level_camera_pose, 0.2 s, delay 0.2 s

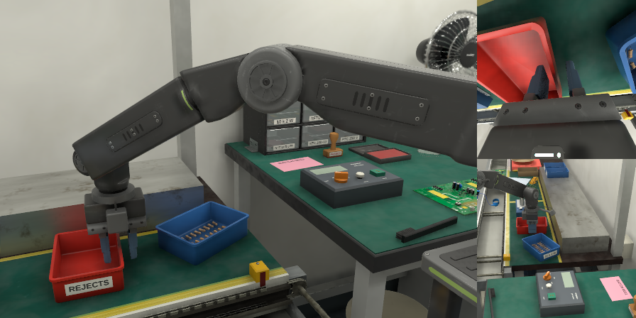R -211 386 653, 0 100 0, 95 0 33, 32. Camera 378, 0 32 95, 100 0 0
R447597413500600500595500533032

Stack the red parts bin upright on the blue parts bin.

R447598413499600500595500533017
